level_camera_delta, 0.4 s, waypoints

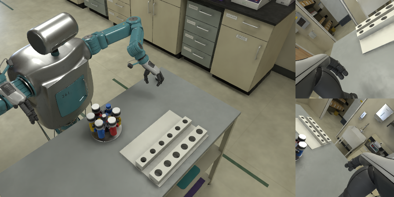R -464 694 626, 0 100 0, 82 0 -57, 96, tips 15 -12 123, 21 106 124, 4 106 125. L 33 917 1058, 0 100 -1, -96 0 29, 48, tips 15 -15 124, 21 -78 125, 5 -79 125. Base. Camera 1016, 0 70 71, 100 -1 0

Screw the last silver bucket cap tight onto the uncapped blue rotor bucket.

R500500500t500500500i500500500 L526526581501411500501t500501500i500499500m500500500 B500500500
